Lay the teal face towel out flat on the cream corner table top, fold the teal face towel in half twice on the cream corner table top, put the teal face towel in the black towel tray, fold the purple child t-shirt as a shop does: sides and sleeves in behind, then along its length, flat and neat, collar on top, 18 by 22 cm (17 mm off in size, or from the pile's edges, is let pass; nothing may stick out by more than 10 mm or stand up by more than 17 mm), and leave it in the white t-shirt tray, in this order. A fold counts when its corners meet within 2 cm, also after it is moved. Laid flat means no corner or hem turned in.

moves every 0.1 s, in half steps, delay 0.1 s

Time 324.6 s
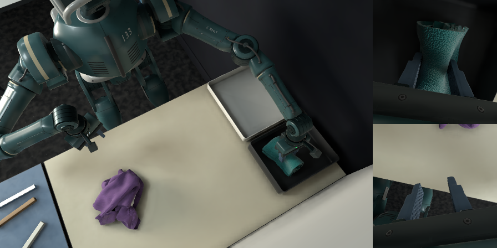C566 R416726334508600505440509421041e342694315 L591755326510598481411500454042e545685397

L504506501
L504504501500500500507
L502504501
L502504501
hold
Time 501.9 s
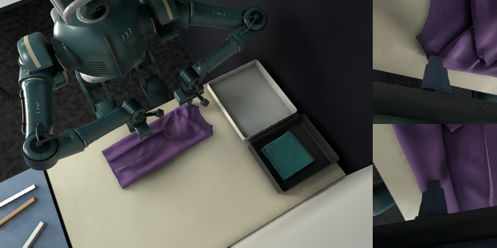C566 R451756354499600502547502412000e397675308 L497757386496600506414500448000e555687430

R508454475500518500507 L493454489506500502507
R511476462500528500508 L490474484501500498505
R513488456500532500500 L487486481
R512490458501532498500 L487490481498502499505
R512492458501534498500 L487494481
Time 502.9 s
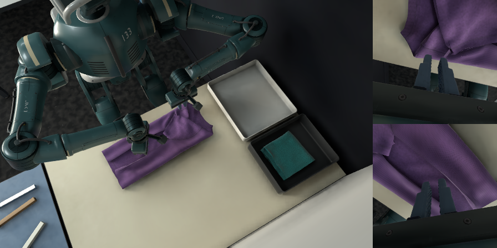C566 R457746333501600502495502400013e388670306 L490746376498600508414502450013e553683416

R509498458501532498500e494494501 L484498479
R509498458500532500505e497494500 L484498476498502499500e490490465
R510496459500532500500 L482498475e487490466
R508498460501532498500 L481496476498502499504
R506500461501532498500 L479498475500502497500
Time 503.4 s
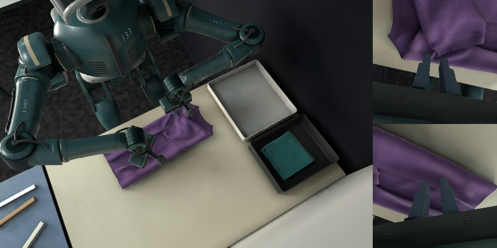C566 R459745322503600502465503406018e387670306 L485745370500600507413503451019e550681406

R506500461501532498504 L478498474498502496503
R506498461500532500500 L476498470
R503498461500532500503 L473500467498502499500
R501500462501532498500 L468500463500502497500
R497500463503532497500 L462500458498502496504
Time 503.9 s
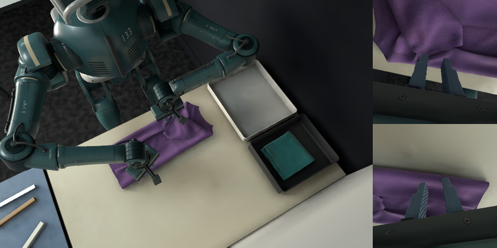C566 R460745311504600502438504422025e386670306 L478745362502600506412505453023e544682395

R494500466501530498500 L453502453498504496500
R493502468501528498503 L448504449
R491504470501524498500 L445504447498504499500
R490506474501522498500 L444504448497506497503
R488506477501520498500 L444504448e440494450
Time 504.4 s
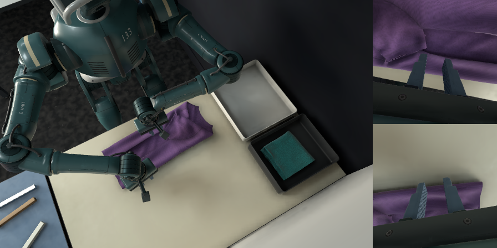C566 R459745302507600503419507441028e383672306 L465746348506600505411507456029e531683379

R488506477501518498500e486502499 L441504449500504497500e434496451
R487504479501516498500e487494500 L441504449500504497500
R487506481501514498503 L443506450497504497500
R487508484501514498500 L443508450497506497500
R487506484501514498500 L446506450498506499503
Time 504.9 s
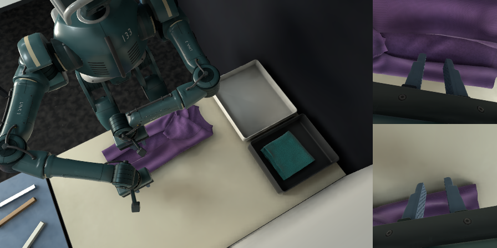C566 R455747296509600503411509456031e379672305 L448747334509600504409510459030e512683367

R489504488501510498500 L455506460498504499500
R492504491501506498500 L469504472498502499500
L483502486
R498500499500502500500
hold
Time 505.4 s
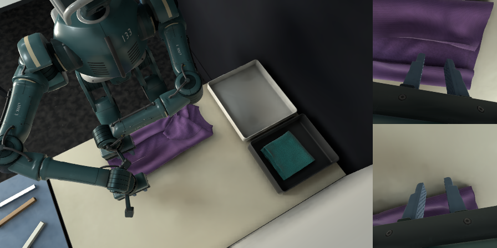C566 R453748294510599504408511462031e376673305 L439748326510599504408511462033e498685362

hold
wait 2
B499498501
B495494505
B490487510
B486480515
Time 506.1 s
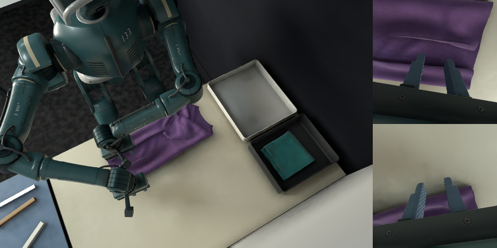C566 R452748294510599504408510462031e376673305 L439748327510599504408510461033e498685363

B482474519
B479470522
B478467523
B477466524
B477467524
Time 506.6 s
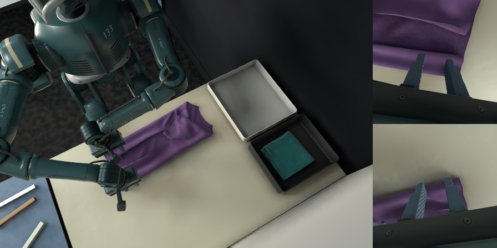C566 R445748298509599504411510456031e367673304 L429748330510599504411510455033e484685370

L500500500 B479470522
B481473520
B485478516
B489484512
B494491507
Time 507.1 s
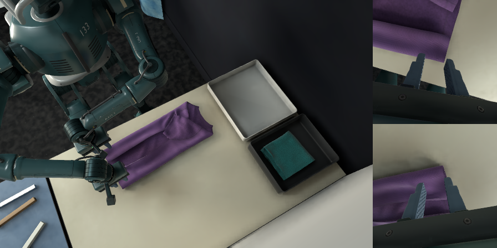C566 R434748302509599505415510448031e357673302 L415748333509599505416511448033e469685377

hold
hold
R502506501 L501506498 B500500500
R502514501 L500514500
R501522498 L500522500
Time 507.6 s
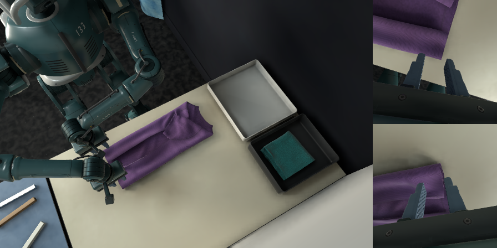C566 R433748303509599505416510447031e356673301 L414748333509599505416510446033e466685378

R503526500 L504526498
R503528500 L504530498
R503528500500500500503 L501530498
R503528500 L501528498
R503528500502498501500 L503528500502500501500
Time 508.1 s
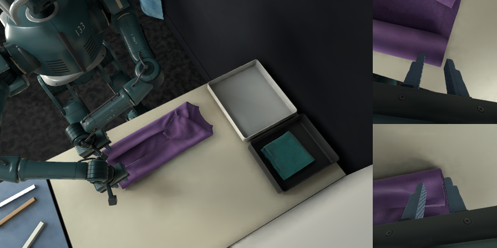C566 R434755303509599505416510447032e357677301 L414756332509599505416510446033e466689378

R503522500 L503524500
R503516500 L501516498
R502508501 L500508500
hold
R500500500
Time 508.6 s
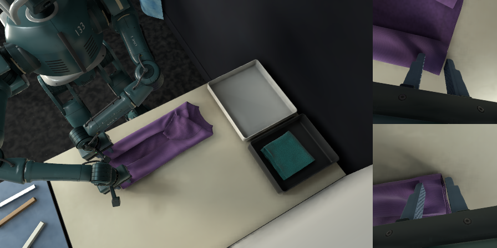C566 R434760303508599506416510446034e359680301 L415761332509599506416510447033e465692378

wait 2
R500502500 L500502500
R500504500 L500504500
R500504500 L500504500
R500504500 L500504500
R500506500 L500504500
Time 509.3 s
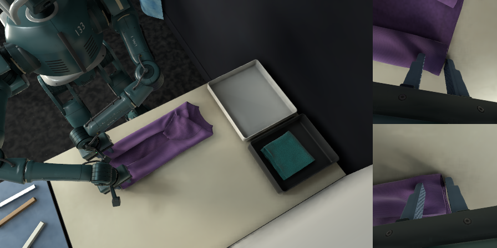C566 R435761303508599506416510446034e359680301 L415762332509599506416510446033e465692378

L501504498
R500506500
R500506500500500500492 L502504501500500500495
hold
hold
R498504499
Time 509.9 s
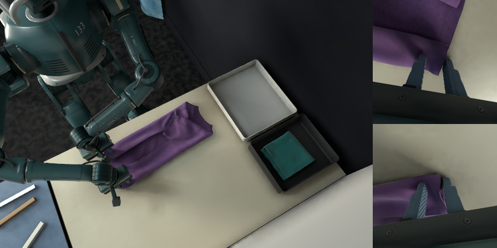C566 R435762303509599506416510446027e359681301 L415762333509599506416511447028e465693378

R498504499500500500496 L501504498500500500494
hold
R498506499499500502494 L498504499499500502495
hold
R498506499502500501495 L500506500500500500493
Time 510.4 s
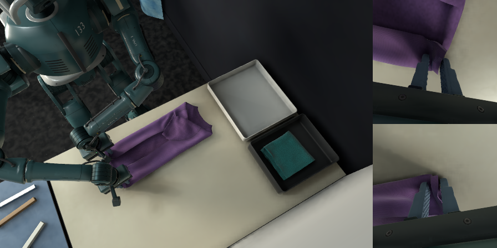C566 R435761303509599506416511446019e359681301 L415762332509599506416511447019e465693378

hold
R496506499499502502495 L498504499500500500496
hold
R498506499500500500495 L498504499499500502495
R498506499502500501495 L500504500499500502495
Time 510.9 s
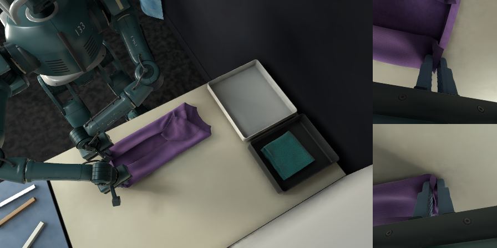C566 R435761303509599505416511447010e359681301 L415762332509599506416511447010e465692378

hold
hold
R498504499
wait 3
R500506500
hold
hold
R502494501501498496500 L503494503504500495500
R505480504502498491500 L507480504506500489500
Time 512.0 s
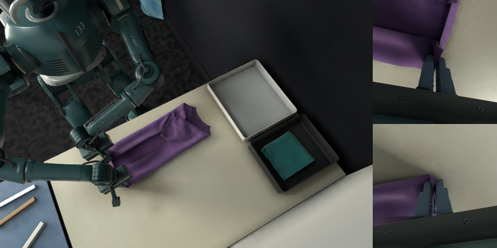C566 R435761303509599506416511447007e359681301 L415762332509599505416510446006e465693379

R508462506505500488500 L512462507506500487490
R514450509507500485500 L517450511506500487500
R517448511506500487500 L520448514506500489500
R520452514505500491500 L521452515504500493500
R524452515505500491500 L523454516502500494500
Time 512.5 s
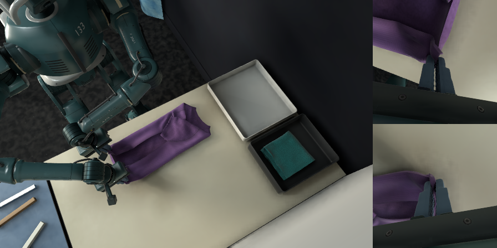C566 R437751305520598510418522447006e354678301 L419751335519598511418522447005e465686377

R527454517505500491500 L526454516
R529456519504500493500 L527456517503500497500
R532458521504500495500e510492503 L530458520e527470514
R533462522e526480506 L533462522501500498500e530470520
R535466524 L535466521
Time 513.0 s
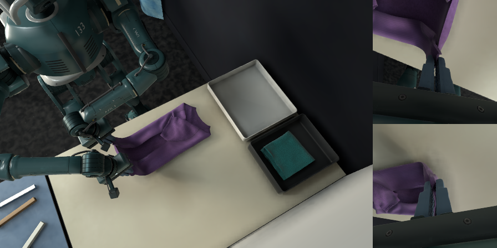C566 R445738310527595514420530448006e356674301 L426739339522597512419525448005e472679381

R538468523 L536468522500500503500
R538472523 L536470525498500506500
R539472525 L538474526495500509500
R539476525499500502500 L536476525494500511500
R539480525 L538478523494500513500
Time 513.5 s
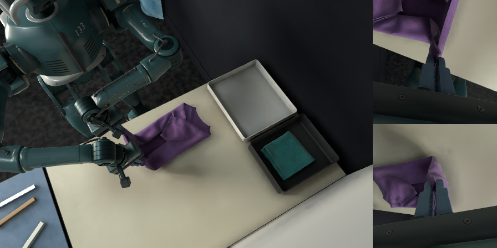C566 R455730316526595514420530448006e366669304 L436730346518598510418521447005e484674389

R538482526499500502500 L539482525493500515500
R540488528499500502500 L541488526493500515500
R542492527499500502500 L541492526492500516500
R541496526497500503500 L541496526490500518500
R541500526497500503500 L540500528490500518500
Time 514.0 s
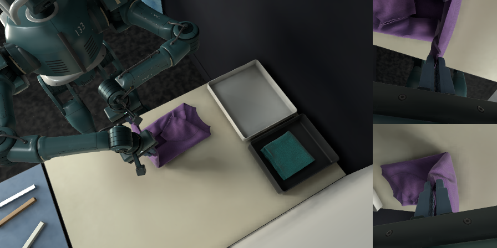C566 R466726324524596513419528448006e378667309 L447726353504600502416505446005e498676405

R541502526497500503500 L540502528491500521500
R541504526496500505500 L541504526489500522500e535518583
R539508525496500505500 L539508525488500524500e531518591
R539510525496500505500 L539510525487500525500
R536512525498500506500 L538512523486500527500
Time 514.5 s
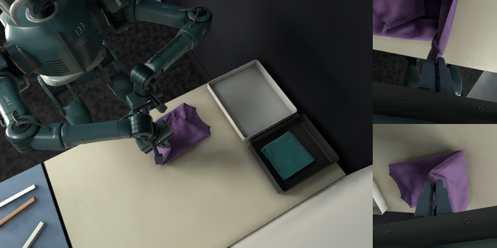C566 R478726331520597510418523447006e392668318 L459727360484598492417482447004e508681427

R535514524498500506500 L533512522486500527500
R529514519496500505500 L529512519489500522500
R521510512 L521510512493500515500
R511506506499500502500 L509506505496500507500
hold
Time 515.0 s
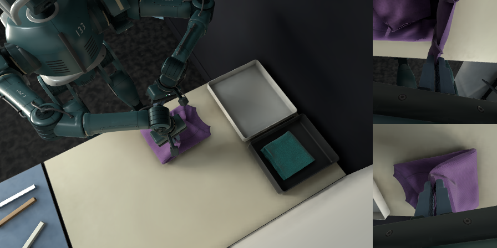C566 R486730336516598508417517447006e402671328 L467730366464591481423459450004e511687447

L500500500
hold
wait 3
R498500499 L498500499
R495500496 L495500496 B500501501
R492500494 L494500495 B501503502
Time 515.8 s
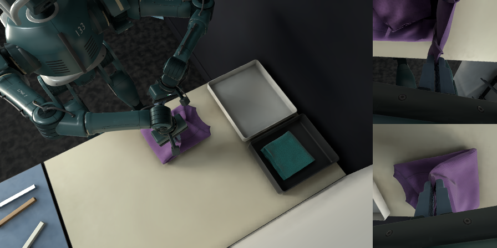C566 R486730337515599508417517446006e403671329 L467730366463591481424458450004e511687448

R491500492500502500500 L492500494499502502500 B501504503
R488500490 L489500491 B501504504
R485500487500502500500 L485500490 B501505505
R480500486500502500500 L483500489500502500500 B502506506
R479500485500502500500 L482500488 B502507506
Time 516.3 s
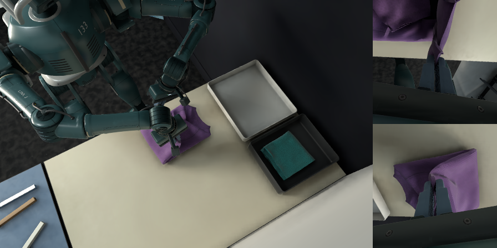C566 R486730336515599508417517447006e403670326 L467730366462591481424458450004e512688447

R477500484500502500500 L479500485500504500500 B502508507
R474498481500504500500 L477500484 B502509508
R473500480 L476500482500502500500 B502510508
R469500477500504500500 L473500480500504500500 B503510509
R467500478502504501500 L471500479500504500500 B503511510
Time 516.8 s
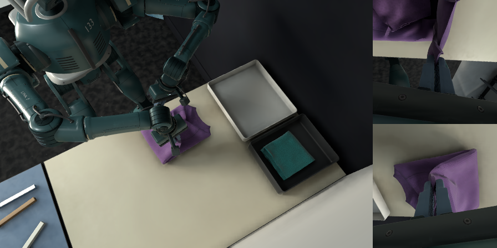C566 R486730336515598508417517446006e403669322 L467730366463591481424458450004e515689446

R464500475502504501500 L469500477500504500500 B503512511
R464500475499504502500 L468500479497504500500 B503512511
R460500472499506502500e462488474 L465500476497504500500 B504513511
R459500471500506500500e458486473 L464500475500506500500 B504513511
R457500470500504500500 L463500472502506501500 B504514512
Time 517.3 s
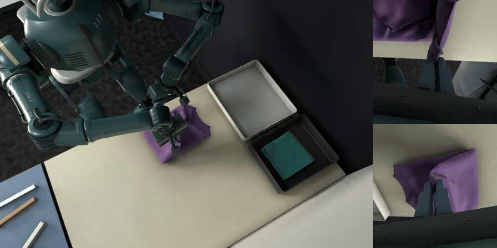C566 R486730336515599508417517447006e404667318 L467730366463591480424458451004e519689444

R457500470500504500500 L463500472500504500500 B503515513
R454500467500506500500 L462500474500506500500 B503515514
R453500469500506500500 L460500472500506500500 B504515514
R453500466502506501500 L459500471500506500500 B504516514
R453500466500506503500 L459500471499506502500e486494457 B504516514
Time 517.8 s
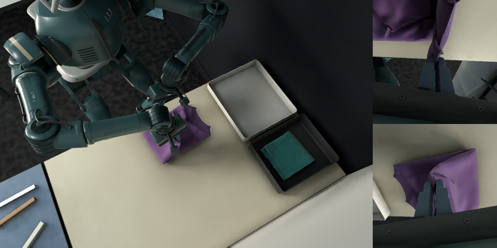C566 R486730336516598508417517447006e405665315 L467730365463591481424458451004e523689442

R451500468499506502500 L456500471499506502500 B504516514
R450500466500504500500 L457498470500504500500 B504516514
R450500464500506500500 L456500469500504500500 B504516514
R453500466500506500500 L457500470498506499500 B505516514
R451500465500506500500 L457500470500506500500 B505517515
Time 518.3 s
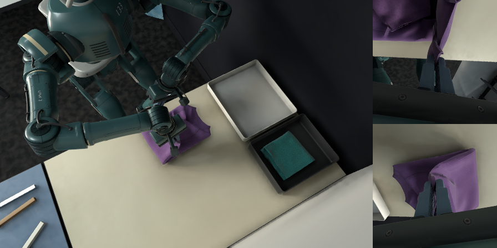C566 R486730336515599508417517447006e405665314 L467730366463591481424458451004e525689440

R451500465500506500500 L459500468499506502500 B504517515
R451500468499506502500 L457500470499506502500 B504516514
R451500468499506502500e451496490 L456498471500506500500 B504516514
R454502467502504501500e452496492 L459500471500506500500 B504515514
R454500467502504501500 L460500472 B504515514
